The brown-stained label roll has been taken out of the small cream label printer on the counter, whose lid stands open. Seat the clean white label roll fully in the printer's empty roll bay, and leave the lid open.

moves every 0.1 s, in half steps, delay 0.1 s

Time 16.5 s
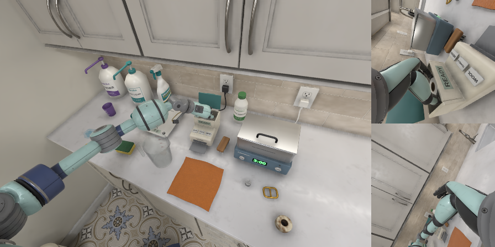C547 R502582238478493597597511522096t515488623i521606624m504606625r487607622e462652147 L504667411522580556406500535031t515487624i515427625m506455563r490457556e400624351

L490502494
hold
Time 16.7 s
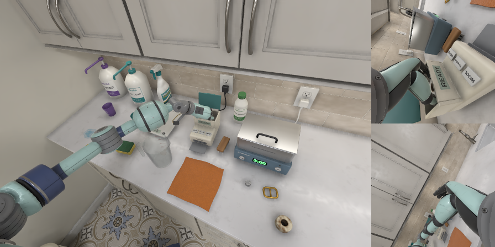C547 R501582238478493597597511522096t515488623i521606624m504606625r487607622e462652147 L504667411522580557406501535031t515487624i515427625m506455563r490457556e400624351

L491500495
hold
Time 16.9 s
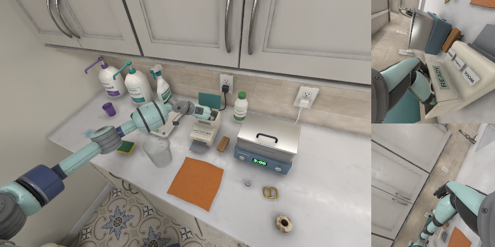C547 R501582237478493597597511522096t515488623i521606624m504606625r487607622e462652147 L504667411522579557406501535031t515487624i515427625m506455563r490457556e400624350

Lt501488499i501512498
Lt500496500i500504500
L491498495t500501500i500499500
L491496495
L491494495t500501500i500499500
L492488493
